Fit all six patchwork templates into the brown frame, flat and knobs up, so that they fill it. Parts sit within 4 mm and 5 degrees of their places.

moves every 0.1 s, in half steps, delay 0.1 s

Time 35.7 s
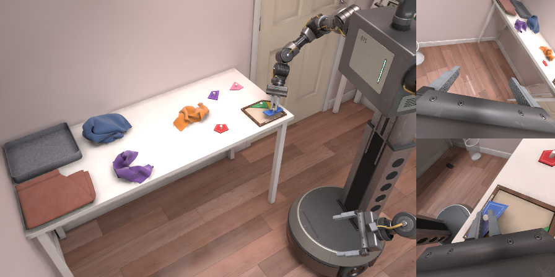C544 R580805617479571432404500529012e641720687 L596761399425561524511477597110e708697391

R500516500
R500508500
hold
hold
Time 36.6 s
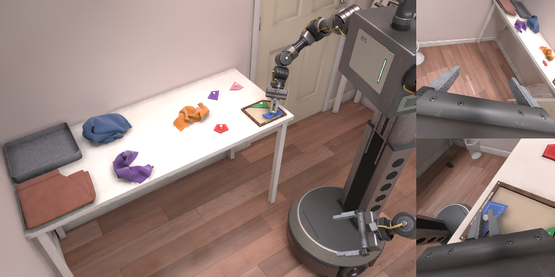C544 R579809616479571432404500530012e640723685 L596761399425561524511477597110e708697391

R502510501
R508508502
R510506503
R508502502
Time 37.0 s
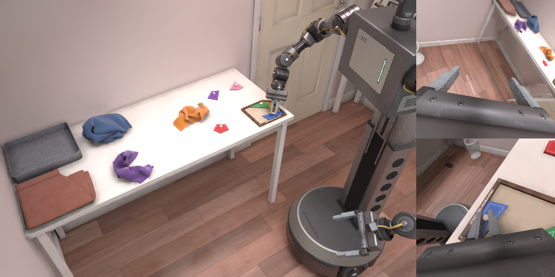C544 R580811617479571433405500530012e641725685 L596761399425561524511477597110e708697391

hold
hold
hold
R500502500500500500524
hold
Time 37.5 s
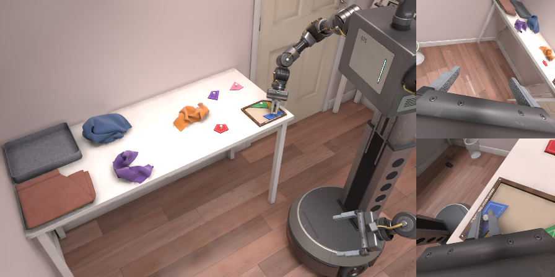C544 R581811617478571433405500530012e642724685 L596761399425561524511477597110e708697391

R500500500
hold
hold
hold
R498478499e505492505
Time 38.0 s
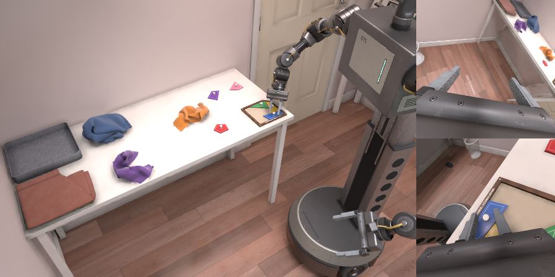C544 R581811617478571433405500530036e642725685 L596761399425561524511477597110e708697391

R488458497500504500500
R456450488500514500500
R422458476498528501500
R397470469498536501500
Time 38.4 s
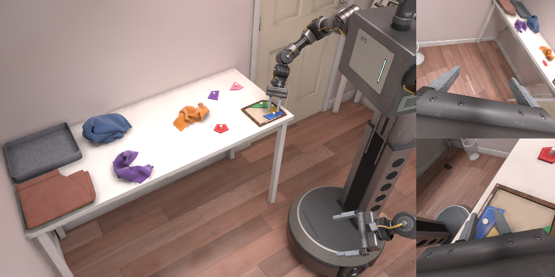C544 R577805616476571434406500534036e642723686 L596761399425561524511477597110e708697391

R388480469498538501500
R386486468498538501500
R388490469498540501500
R390494469499540502500e462562437
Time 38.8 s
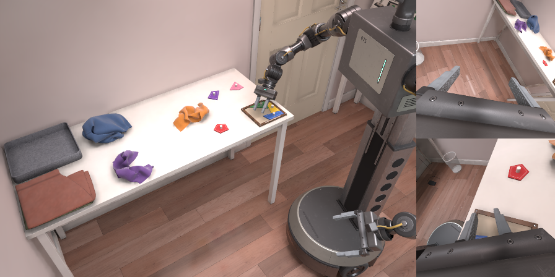C544 R555800609459569441418500557036e636732679 L596761399425561524511477597110e708697391

R390496469499540502500e457562430
R388502469499540502500e453560424
R390504469499538502500e450554419
R396508471499536502500
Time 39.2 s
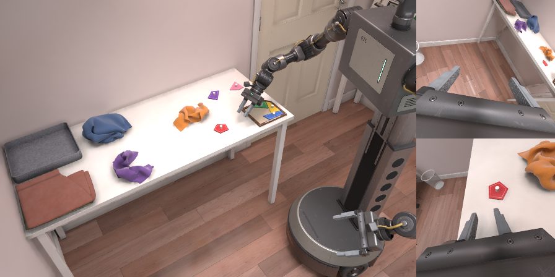C544 R533799603443568454437500578036e627744666 L596761399425561524511477597110e708697391

R406512473499534502500
R429518480499528502500
R452520486501520502500
R477516493
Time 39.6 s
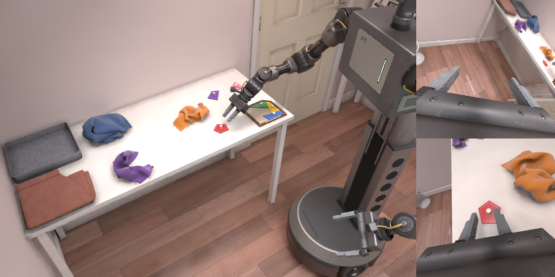C544 R513802597433567467456501590036e617752650 L596761399425561524511477597110e708697391

R492506500
hold
hold
hold
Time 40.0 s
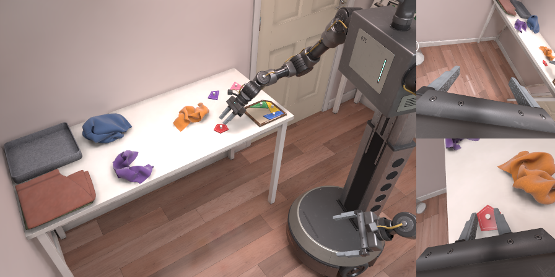C544 R510803596432567471460500592036e615753646 L596761399425561524511477597110e708697391

R492520498
R485540496498502499500
R485544494
R490530497
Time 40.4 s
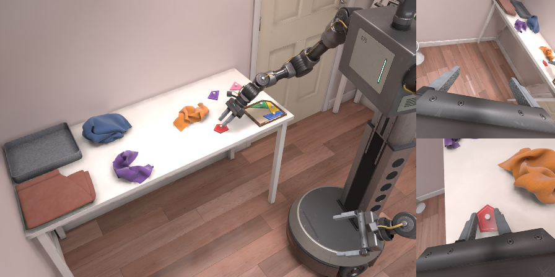C544 R509807596432567471461500592036e614754644 L596761399425561524511477597110e708697391

R496518499
R499510502
hold
R500502500
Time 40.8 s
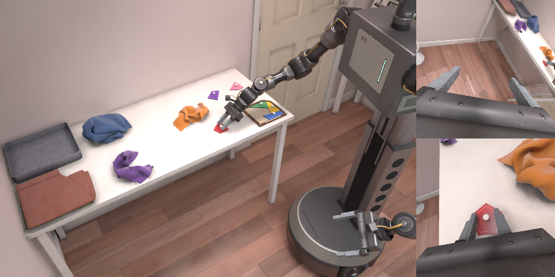C544 R507812595431567471461501592036e613754642 L596761399425561524511477597110e708697391

R500502500500500500464
hold
hold
hold
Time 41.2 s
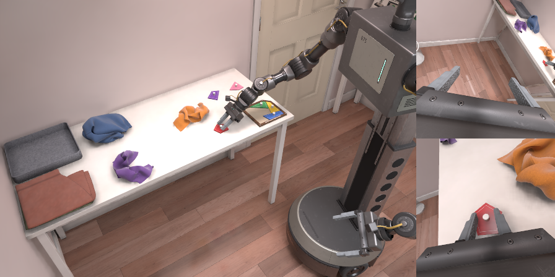C544 R507812595431567471461501592032e613754642 L596761399425561524511477597110e708697391

hold
hold
hold
hold
R511484505
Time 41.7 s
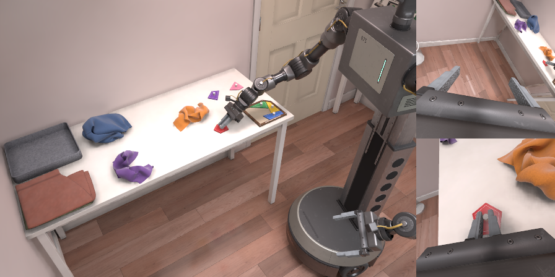C544 R507812595431567471461500592012e613754642 L596761399425561524511477597110e708697391

R526470511e525500524
R554464523e550498543
R581468535e572492560
R597472546500500500500e586484570
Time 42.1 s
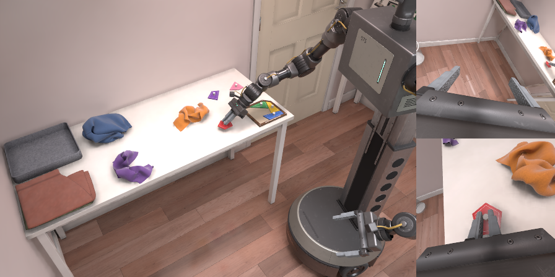C544 R515807599432567471461500592012e618754647 L596761399425561524511477597110e708697391

R602476552500502500500e591478567
R602482552500504500500
R603486554500506500500
R603488556500508500500
